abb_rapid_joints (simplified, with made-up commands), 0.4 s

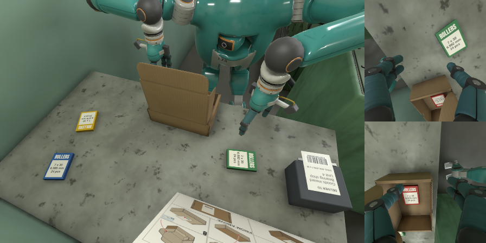R joints 101 101 -52 132 -70 94 72, 375 -293 918, 0 -1 -100, -98 22 0, 89, tips 0 -53 145, 12 52 147, -12 52 147. L joints 133 46 -89 82 -71 86 25, 553 38 908, 0 0 -100, 78 -63 0, 90, tips 0 54 146, 12 -53 147, -12 -53 147. Torso joints 349. Base. Camera 905 -117 1378, -57 -12 -81, -13 99 -5
T_ROB_R: MoveAbsJ [100.8,101.0,-51.7,132.2,-69.6,94.1,72.1], v10, fine, tool0;
T_ROB_R: g_MoveTo 88.6;
T_ROB_R: Set_thumb [0.0,-53.5,145.4];
T_ROB_R: Set_index [11.5,52.3,146.7];
T_ROB_R: Set_middle [-11.5,52.1,146.6];
T_ROB_L: MoveAbsJ [133.4,45.6,-88.8,82.3,-71.2,86.4,24.8], v10, fine, tool0;
T_ROB_L: g_MoveTo 89.7;
T_ROB_L: Set_thumb [0.0,54.1,145.7];
T_ROB_L: Set_index [11.5,-52.5,146.9];
T_ROB_L: Set_middle [-11.5,-53.0,147.0];
Set_torso [349.2];
Set_base [0.0,0.0,0.0];

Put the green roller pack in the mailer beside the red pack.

T_ROB_R: MoveAbsJ [93.6,111.1,-53.7,119.6,-70.6,90.7,35.9], v300, fine, tool0;
T_ROB_R: g_MoveTo 89.6;
T_ROB_R: Set_thumb [0.0,-54.4,145.4];
T_ROB_R: Set_index [11.5,53.4,146.7];
T_ROB_R: Set_middle [-11.5,52.8,146.6];
T_ROB_L: MoveAbsJ [132.9,41.2,-90.5,72.1,-71.2,86.3,36.1], v150, fine, tool0;
T_ROB_L: g_MoveTo 90.4;
T_ROB_L: Set_thumb [0.0,54.4,145.7];
T_ROB_L: Set_index [11.5,-52.3,146.9];
T_ROB_L: Set_middle [-11.5,-53.3,146.9];
Set_base [0.0,0.1,0.0];
